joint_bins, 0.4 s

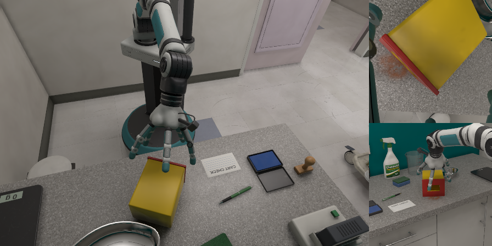R joints -43 46 57 -20 49 128, 694 499 142, 52 13 -85, 25 -97 0, 158, tips 0 -90 147, 112 -36 129, 53 73 147, -53 73 147, -113 -37 129. Torso joints 633. Camera 1006 710 680, -62 -29 -73, -47 88 4

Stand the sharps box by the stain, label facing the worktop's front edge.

131 159 99 129 125 125 254 128 128 128 128 128 128 128 128 128 128 128 128 128 128 128 128
